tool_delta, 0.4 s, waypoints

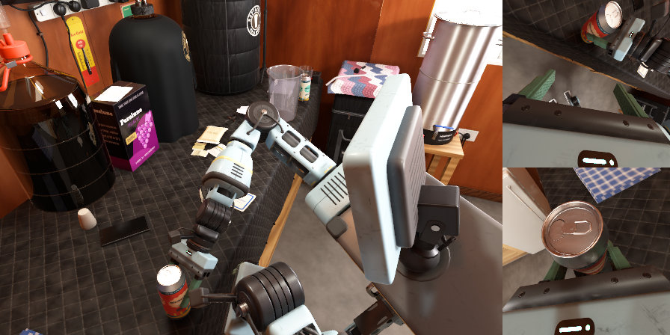R -188 705 415, -45 64 -62, -81 1 59, 65. L -39 573 315, -31 86 41, 22 -36 91, 110. Camera 789, 0 61 79, 100 0 0

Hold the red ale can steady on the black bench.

R493500505500500500494 L500500500
